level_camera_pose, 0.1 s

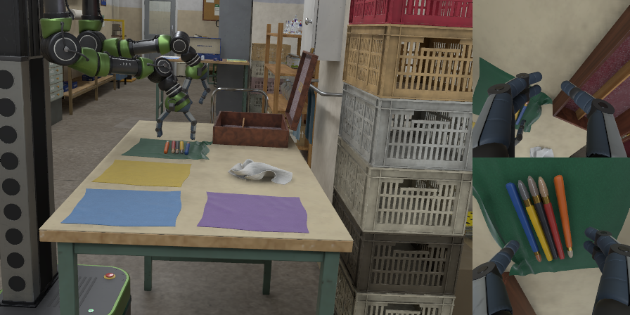R -199 381 1809, -4 100 6, -100 -4 7, 103, tips 0 -60 145, 12 59 147, -12 59 146. L -151 289 2054, -1 100 -1, 91 1 40, 30, tips 0 24 146, 12 -23 147, -12 -23 147. Base. Camera 1286, 1 25 97, 100 -5 0
R450595702496600506400496507103t500500500i500500500m500500500 L462572764499600499591501540030t500500500i500500500m500500500 B500500500

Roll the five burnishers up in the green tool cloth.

R452595701500600501400500497106t500498501i500501501m500501501 L463573756500600499595500532030
